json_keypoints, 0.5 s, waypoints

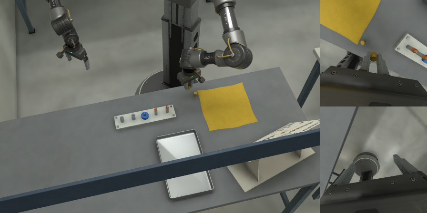R 504 -274 172, 0 0 -100, 0 -100 0, 110. L 311 282 115, 0 0 -100, 87 -50 0, 19. Base. Camera 1358 783 1690, -46 -30 -84, -51 86 -3
{"right": {"points": [503.9, -274.4, 292.3, 504.0, -209.4, 172.3, 503.9, -339.4, 172.3]}, "left": {"points": [311.7, 281.9, 234.8, 327.9, 272.0, 114.7, 294.4, 291.4, 114.8]}, "base": [0.0, 0.0, 0.000]}

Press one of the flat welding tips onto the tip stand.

{"right": {"points": [503.6, -274.4, 292.4, 503.8, -209.4, 172.4, 503.7, -339.4, 172.4]}, "left": {"points": [475.6, 170.5, 232.0, 484.0, 165.5, 112.0, 466.7, 175.5, 112.1]}, "base": [0.2, 0.0, 0.000]}
